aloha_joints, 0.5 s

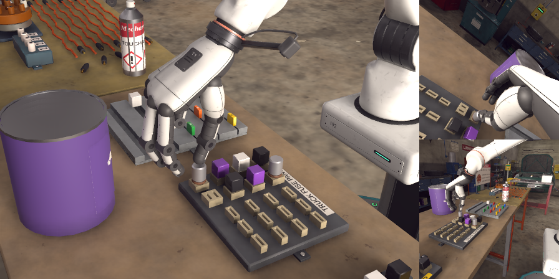R joints -10 11 106 -22 33 12, 672 106 66, -2 -1 -100, 100 0 -2, 24, tips 21 44 176, 33 90 178, 9 90 178, -14 57 94, -30 55 84. Torso joints 371. Base. Camera 1000 734 532, -43 -74 -52, -87 50 2
[-0.177, 0.193, 1.846, -0.383, 0.572, 0.207, 0.18, 0.021, 0.044, 0.176, 0.033, 0.090, 0.178, 0.009, 0.090, 0.178, -0.014, 0.057, 0.094, -0.030, 0.055, 0.084, 0.371, 0.000, 0.000, 0.000]

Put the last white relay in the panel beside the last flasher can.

[-0.032, 0.109, 1.891, -0.225, 0.570, -0.043, 0.23, 0.021, 0.041, 0.177, 0.033, 0.092, 0.178, 0.009, 0.093, 0.178, -0.014, 0.057, 0.094, -0.030, 0.055, 0.085, 0.372, 0.000, 0.000, 0.000]
